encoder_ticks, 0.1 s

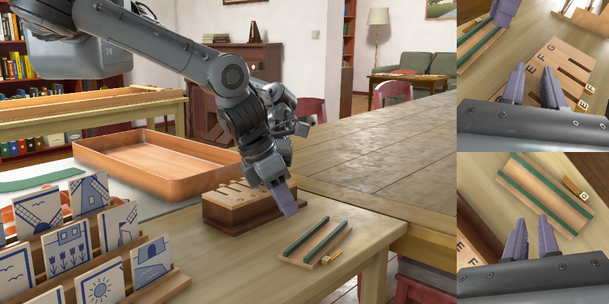R joints 99 66 -124 98 -38 -5 -79, 551 -393 73, 41 15 -90, 33 -94 -1, 19. L joints 58 -6 -72 46 -49 20 -153, 500 -253 76, -16 -88 -45, -98 18 -1, 27. Torso joints 386. Base. Camera 537 -1177 398, -12 96 -26, 99 12 -2
3173,2800,633,3168,1616,1992,1149,19,2711,1980,1227,2567,1491,2272,311,27,386,0,0,2048

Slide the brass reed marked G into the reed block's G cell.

3132,2760,648,2973,1649,2206,895,19,2701,1986,1215,2577,1489,2241,312,27,383,0,0,2048
